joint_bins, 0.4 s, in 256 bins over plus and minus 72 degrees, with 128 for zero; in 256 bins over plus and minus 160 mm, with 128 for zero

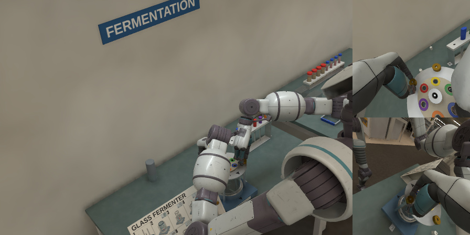R joints 67 40 -63 104 95 -75 -55, 563 -39 209, -1 2 -100, -33 94 2, 16, tips 21 33 153, 23 83 155, 9 54 92. L joints 50 31 -45 114 22 -90 48, 674 83 212, 1 0 -100, -100 3 -1, 8, tips 20 -39 152, 23 -80 154, 9 -55 84. Torso joints 543. Base. Camera -386 929 1378, 70 -46 -55, -61 -78 -12

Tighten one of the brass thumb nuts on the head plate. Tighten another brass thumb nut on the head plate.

128 128 128 127 128 128 127 33 128 128 128 128 128 128 128 128 128 128 128 128 127 128 128 128 17 127 133 129 127 122 129 128 127 127 128 128 128 128
